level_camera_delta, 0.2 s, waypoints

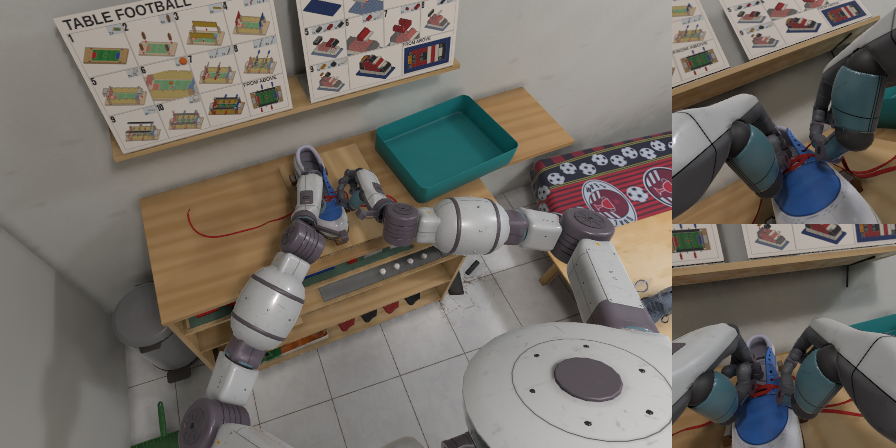R 11 954 726, -66 69 31, 14 -30 94, 0, tips 24 49 134, 28 64 136, 9 56 78. L -50 954 736, 10 76 64, 12 63 -77, 0, tips 30 -55 100, 26 -60 154, 8 -55 93. Base. Camera 1826, 0 84 54, 100 0 0

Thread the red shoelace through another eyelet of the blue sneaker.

R495505501494498518500t501510495i502491494m500499501 L500500500500500500501t499500500i500500500m500500500 B501500500
